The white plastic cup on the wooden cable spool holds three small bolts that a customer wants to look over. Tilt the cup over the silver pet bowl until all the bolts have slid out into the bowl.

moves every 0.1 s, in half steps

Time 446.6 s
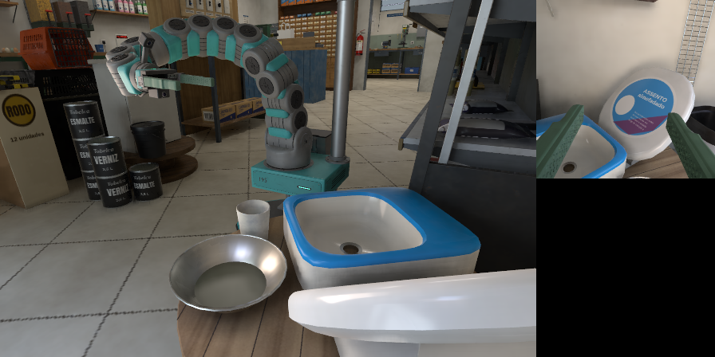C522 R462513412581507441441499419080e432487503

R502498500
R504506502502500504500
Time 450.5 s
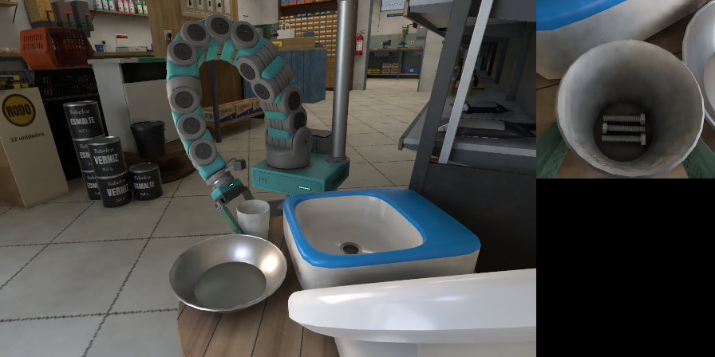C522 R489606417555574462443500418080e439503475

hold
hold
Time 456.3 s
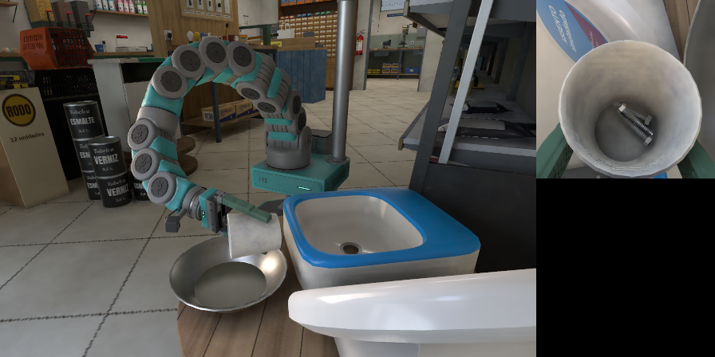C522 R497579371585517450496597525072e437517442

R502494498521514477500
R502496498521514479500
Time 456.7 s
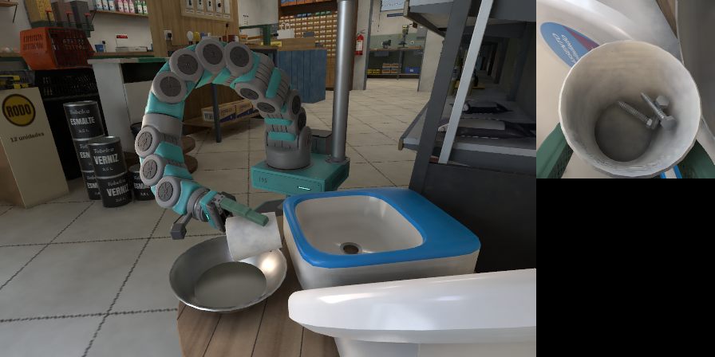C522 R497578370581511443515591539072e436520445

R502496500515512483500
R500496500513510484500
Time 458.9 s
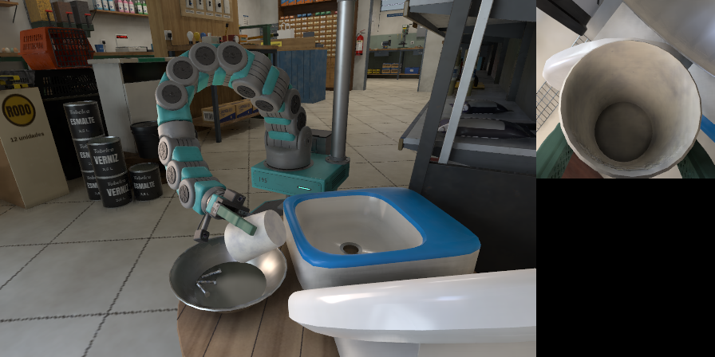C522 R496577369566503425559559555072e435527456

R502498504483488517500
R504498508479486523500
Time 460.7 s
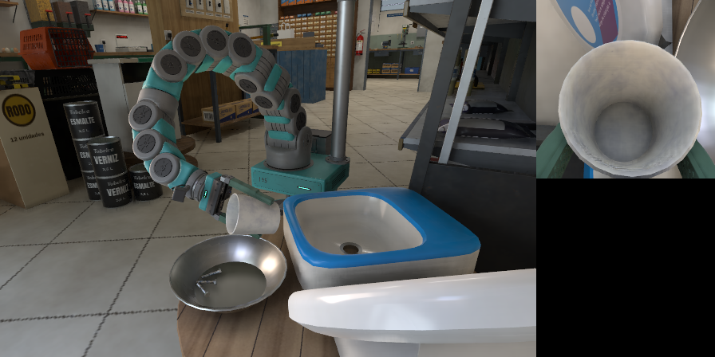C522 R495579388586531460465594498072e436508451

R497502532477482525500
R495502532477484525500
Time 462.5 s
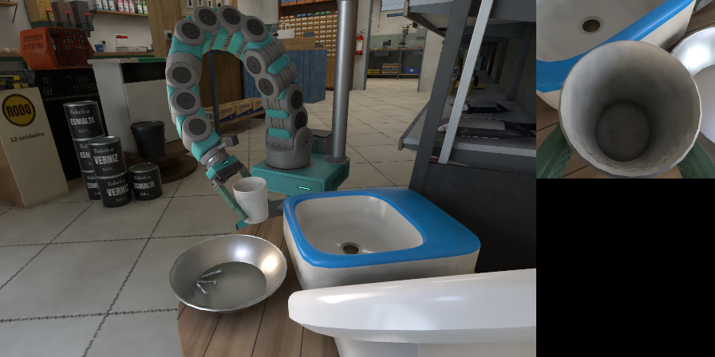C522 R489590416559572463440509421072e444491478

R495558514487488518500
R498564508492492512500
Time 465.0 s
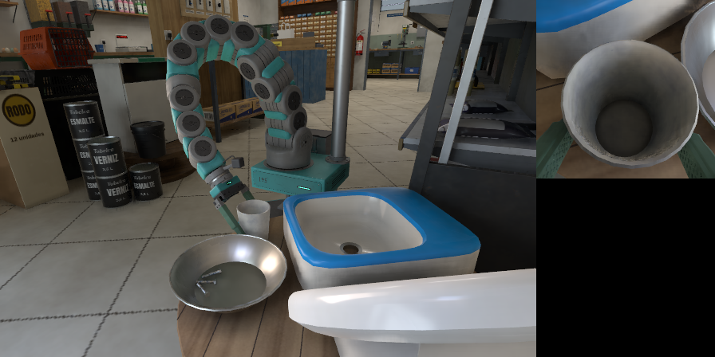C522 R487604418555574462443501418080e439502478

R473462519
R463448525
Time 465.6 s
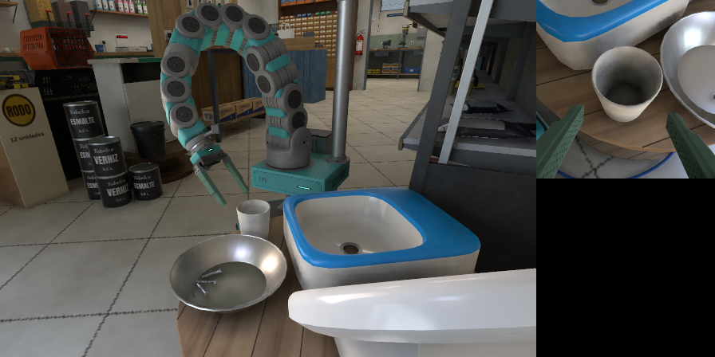C522 R475583427554575462443500418080e443486492

R477454517
R488474508
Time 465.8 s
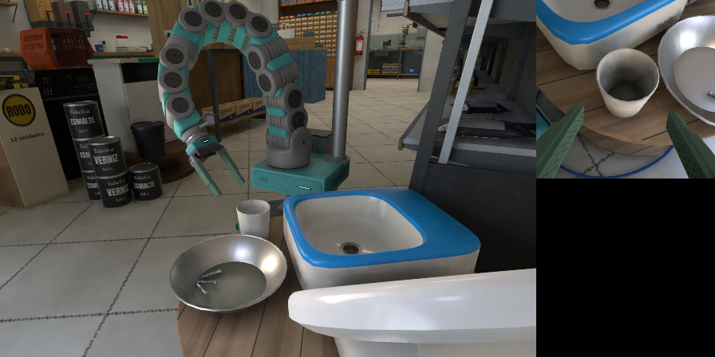C522 R473579429554575462443500418080e444482495

R494488502
hold
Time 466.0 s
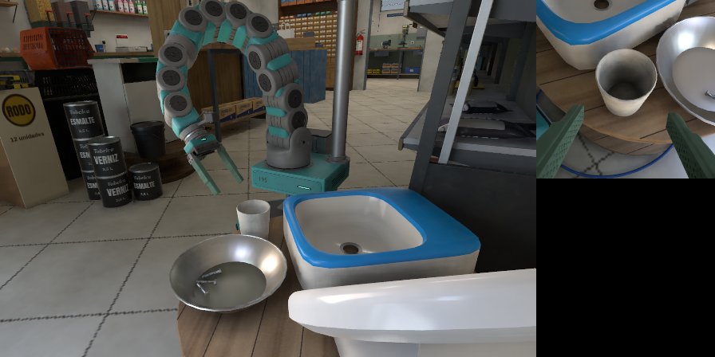C522 R472579429555575462443500418080e444481495

hold
hold
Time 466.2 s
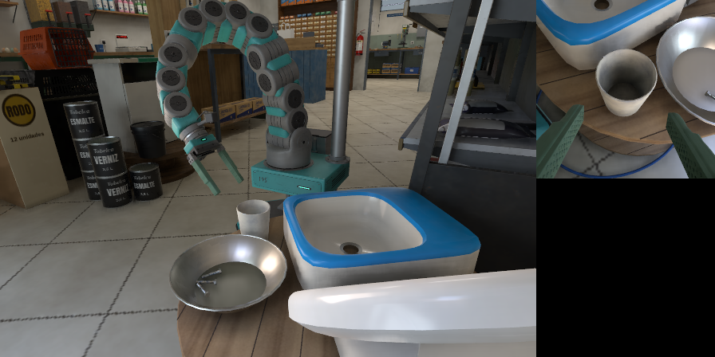C522 R472579429555575462443500418080e444481495

hold
hold
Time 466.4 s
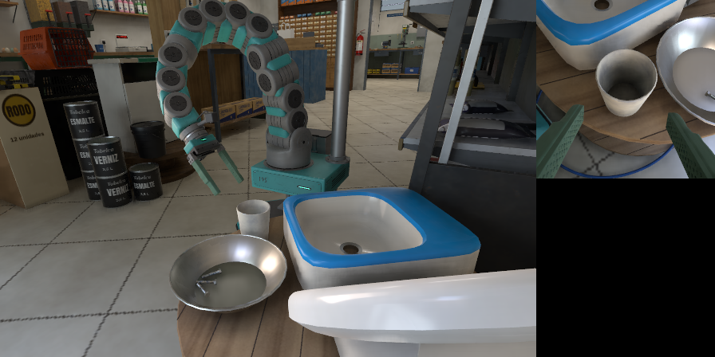C522 R472579429555575462443500418080e444481495

hold
hold
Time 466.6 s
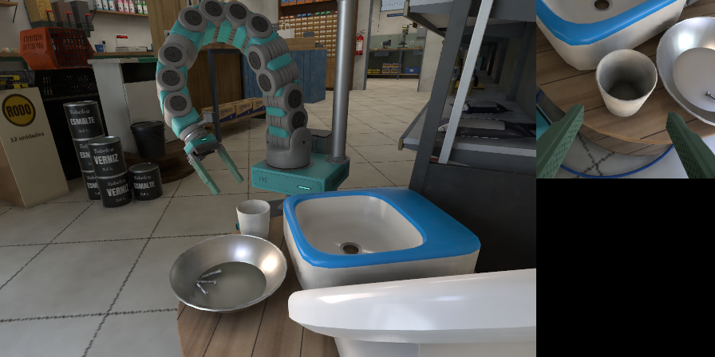C522 R472579429555574462443500418080e444481495

hold
hold
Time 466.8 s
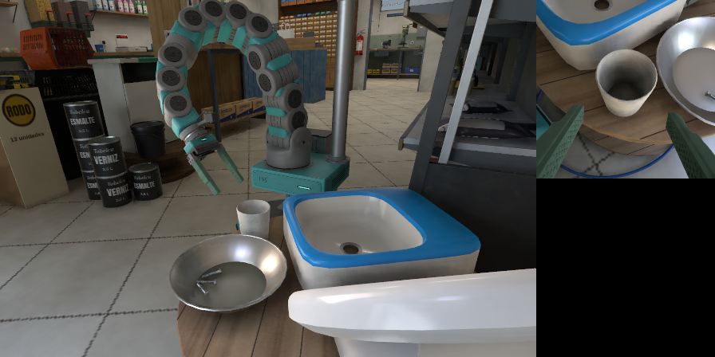C522 R472579429555574462443500418080e444481495

done
